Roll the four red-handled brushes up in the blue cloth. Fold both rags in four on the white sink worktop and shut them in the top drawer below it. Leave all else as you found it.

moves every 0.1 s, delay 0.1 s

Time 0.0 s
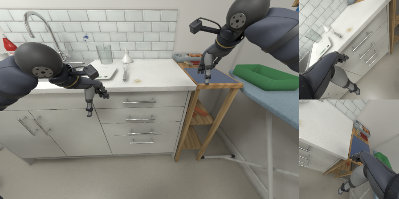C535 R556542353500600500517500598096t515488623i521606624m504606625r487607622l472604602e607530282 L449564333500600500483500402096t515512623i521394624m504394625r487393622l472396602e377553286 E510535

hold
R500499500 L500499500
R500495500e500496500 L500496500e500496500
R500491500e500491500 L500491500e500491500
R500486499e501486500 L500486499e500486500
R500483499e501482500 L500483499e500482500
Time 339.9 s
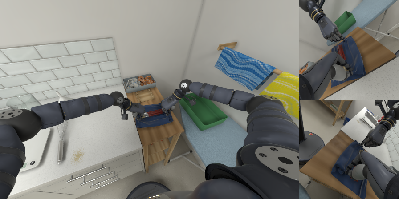C546 R530640352505600502406505466000t513541625i517552626m507545563r490543556l478542551e606575311 L483640343495600498406495466000t512459625i516447626m506455563r490457556l478458551e408565286 E480546

hold
R500500500
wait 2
R501497497500501501500 L500497497500499499500
R503494495499502501500 L501494493500498499500
R504493493499503501500 L501492491501497499500
R504492493500503502500 L502492491501497498500
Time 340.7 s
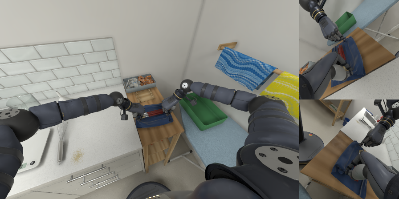C546 R530639351504600501406504467000t513542625i517552626m507545563r490543556l478542551e607574310 L484639341496600498407495465000t512459625i516447626m506455563r490457556l478458551e407564285 E480546

R503492493500503502500e509490494 L501492491501497498500
R503492492499503502500e509491493 L502492490501496498500
R504492491499503502500 L502492489500496498500
R505493490499504502500 L503492487500496498500e496485499
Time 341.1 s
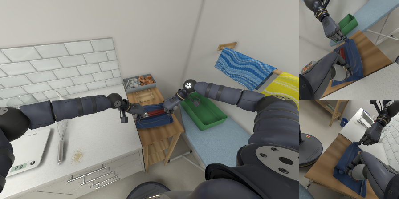C546 R532636348501600501404502472000t513542625i517552626m507545563r490543556l478542551e611571307 L484636338498600500408498460000t512459625i516447626m506455563r490457556l478458551e404560284 E480546

R505494488 L504494485500496499500e498484500
R506496486500503500500 L505496484500496500500
R506497485500503500500 L506497483500496500500
R505498485500503500500 L506498483500496500500
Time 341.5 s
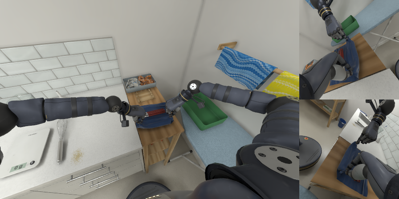C546 R534633342500600500403500477000t513542625i517552626m507545563r490543556l478542551e617567302 L486633331500600500411500454000t512459625i516447626m506455563r490457556l478458551e402552283 E480546

R504501485500503500500 L506500483500495500500
R505504486500503500500 L506503484500495500500
R505507487499504500500 L506506485500495500500
R504509488499504500500 L505509486499495500500
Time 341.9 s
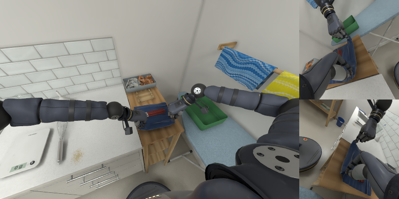C546 R536633337500600500402500481000t513542625i517552626m507545563r490543556l478542551e620565298 L489633325500600500414500449000t512459625i516447626m506455563r490457556l478458551e402550283 E480546

R504509489500503500500 L504509487500496500500
R503509491500503500500 L503509489500496500500
R502510493500503500500 L503510490500496500500
R502511495500503500500 L503511492500497500500
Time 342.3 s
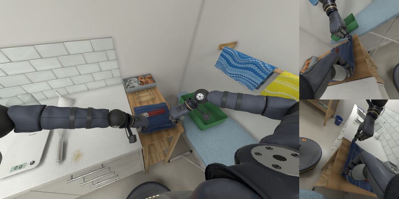C546 R538637332500600500401500486000t513542625i517552626m507545563r490543556l478542551e622564295 L491637319500600500418500443000t512459625i516447626m506455563r490457556l478458551e401556283 E480546

R502510496500502500500 L502511494500498500500
R501510497500502500500 L502510496500498500500
R500510497500502500500 L501510496500498500500
R500508498500502500500 L501509496500498500500
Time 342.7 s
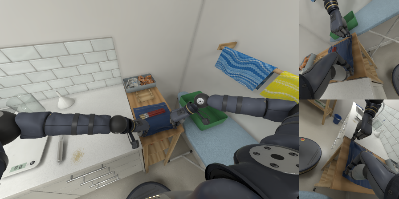C546 R539642330500600499401500490000t513542625i517552626m507545563r490543556l478542551e622565294 L492642316500600500420500440000t512459625i516447626m506455563r490457556l478458551e401564282 E480546

R501504499 L501505498
hold
L500500500
hold
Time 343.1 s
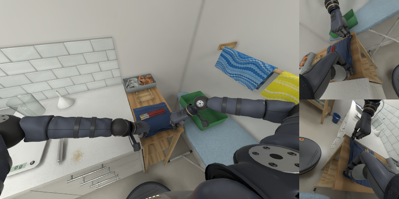C546 R539644330500600500400500491000t513542625i517552626m507545563r490543556l478542551e622565294 L492644315500600500421500438000t512459625i516447626m506455563r490457556l478458551e401565282 E480546

hold
Rt504523490i504478490 Lt505478491i504523490
Rt503513494i502487494m500499503r499499502l500499501 Lt505487494i503514494m500501503r500501502l500500501
Rt502496499i500504499m500499506r500498506l501498506 Lt504504499i500497499m500502507r500501503l501502505
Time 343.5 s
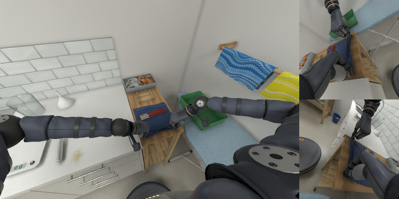C546 R539644330500600500400500491000t513542625i517552626m507545563r490543556l478542551e622565294 L492644315500600500421500438000t512458624i517447626m506455563r490457556l478458551e401565282 E480546

Rt502486500i499515500m500499510r500496507l500499506 Lt504516501i498485500m500500508r500502509l500501505
Rt502484500i498516499m500499508r500498507l500499504 Li497482501m500500506r500501505l500501504
Ri499512500l500500502 Lt501511501m500500502
Rt500495500i499504500l500500502 Lm500500502r500500502l500500502
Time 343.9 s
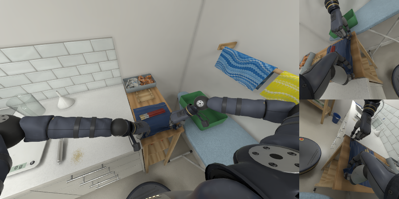C546 R539644330500600500400500491011t515528624i515566625m507543573r490539564l478540557e622565294 L492644315500600500421500438011t515471625i516435625m506456572r490459563l478460556e401565282 E480546

Rt500499500r500501501 Lm500500502
Rt500501500i500499500 Lr500500502
Ri500499500r500500501l501499501 Lm500500502l501500501
Lm500500501r500501501
hold
Ll500501501
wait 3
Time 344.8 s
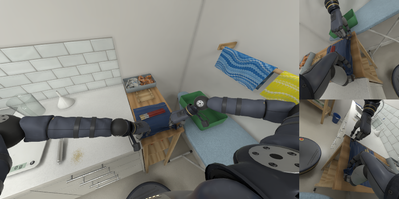C546 R539644330500600500400500491014t515526624i515567625m507543574r490540566l479539559e622565294 L492644315500600500421500438014t515474625i515432626m506456574r490460566l478461560e401565282 E480546

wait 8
R500492501t500494500i500506500 L499493500t500505500i500496500
R500485502 L498487501t500506500i500495500
R500482505500501500500i500504500 L497484503e499484501
R499485508500503500500 L496486504e499483501
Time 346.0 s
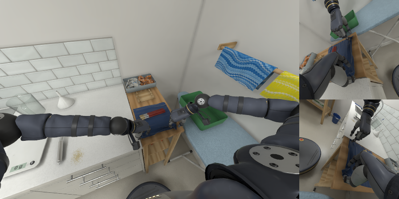C546 R539640331500600500400500491021t515521624i515573625m507543574r490540566l479539559e623564294 L492641316500600500421500438021t515478625i515428626m506456574r490460566l478461560e400563281 E480546

R498489513500507500500 L495489508500497500500
R497493516500510500500 L494492513500494500500
R496494520500512500500 L493493518500492500500
R495495522500513500500 L492494520500491500500
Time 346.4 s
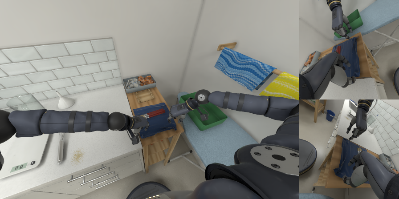C546 R538636338500600500400500505022t515521624i515573625m507543574r490540566l479539559e622563295 L489636321500600500426500433022t515479625i515427626m506456574r490460566l478461560e399559282 E480546

R495495524501514500500 L491495522500491500500
R495495525501515500500 L490496524500490500500
R494495527500516500500 L490496526500490500500
R494494528500516500500 L490495526500490500500
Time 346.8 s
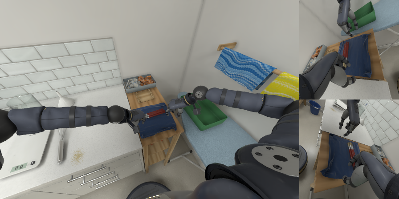C546 R535634349500600500404500527022t515521624i515573625m507543574r490540566l479539559e620566298 L485634331500600500436500423022t515479625i515427626m506456574r490460566l478461560e400559282 E480546

R494495527501516500500 L490495527501489500500e504496503
R494497526501517500500 L490496527501489500500
R494500524500517500500 L492498527500488500500
R495502522500516500500e491503511 L494500527500487500500
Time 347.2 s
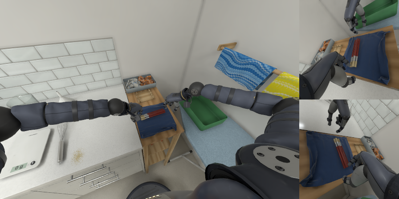C546 R533633360500600500413500550022t515521624i515573625m507543574r490540566l479539559e616568302 L481633343500600500450500413022t515479625i515427626m506456574r490460566l478461560e402559284 E480546

R495504520500516500500 L495501527500487500500
R495503520501515500500 L496503526500488501500
R495503518500514500500 L497503525501489501500
R496502517500514500500 L498503524501489500500
